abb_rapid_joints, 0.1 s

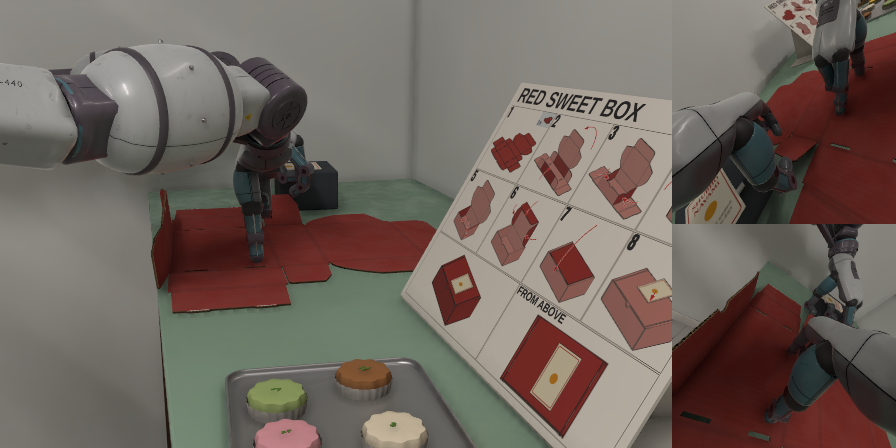R joints 61 4 -48 56 63 -66 -53, 766 141 20, 1 0 -100, 14 99 0, 72, tips 21 -7 153, 20 117 156, 9 55 83. L joints 49 26 -14 62 66 -63 -54, 840 319 42, 12 -12 -99, -70 70 -17, 27, tips 23 -25 133, 25 -90 135, 8 -55 93. Torso joints 539. Base. Camera 616 -917 318, 25 94 -25, 97 -25 0
T_ROB_R: MoveAbsJ [61.0,3.7,-47.7,56.4,63.2,-65.8,-52.7], vmax, fine, tool0;
T_ROB_R: g_MoveTo 72.1;
T_ROB_R: Set_thumb [21.0,-6.5,153.1];
T_ROB_R: Set_index [19.9,117.4,155.9];
T_ROB_R: Set_middle [8.7,54.6,83.2];
T_ROB_L: MoveAbsJ [49.1,26.3,-14.1,61.6,65.7,-63.2,-53.6], vmax, fine, tool0;
T_ROB_L: g_MoveTo 26.5;
T_ROB_L: Set_thumb [23.3,-25.5,133.3];
T_ROB_L: Set_index [24.9,-90.1,135.5];
T_ROB_L: Set_middle [8.5,-54.7,92.7];
Set_torso [538.6];
Set_base [0.0,0.0,0.0];

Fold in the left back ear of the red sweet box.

T_ROB_R: MoveAbsJ [60.9,3.4,-47.7,55.0,63.5,-65.4,-53.9], vmax, fine, tool0;
T_ROB_R: g_MoveTo 56.8;
T_ROB_R: Set_thumb [21.3,-1.0,154.0];
T_ROB_R: Set_index [21.6,117.6,155.6];
T_ROB_R: Set_middle [8.7,54.6,83.3];
T_ROB_L: MoveAbsJ [49.2,25.8,-15.0,64.8,63.9,-63.8,-49.6], vmax, fine, tool0;
T_ROB_L: g_MoveTo 26.1;
T_ROB_L: Set_thumb [25.4,-25.7,133.2];
T_ROB_L: Set_index [24.8,-90.4,135.7];
Set_torso [537.5];
